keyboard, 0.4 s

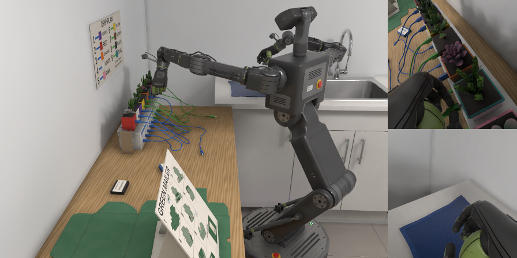R 405 568 2193, -37 90 -21, -49 0 87, 9, tips 17 30 106, 18 64 108, 7 44 74, -10 40 66, -21 39 60. L -210 636 1845, -17 96 23, 7 -22 97, 2, tips 19 -34 106, 19 -57 108, 6 -45 62, -10 -43 56, -22 -42 50. Base. Camera 764, 0 41 91, 100 1 0

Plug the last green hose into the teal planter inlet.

L> a2 r1 q1 x1 thumb 1 -11 -8 index 3 10 -8 little 1 0 1
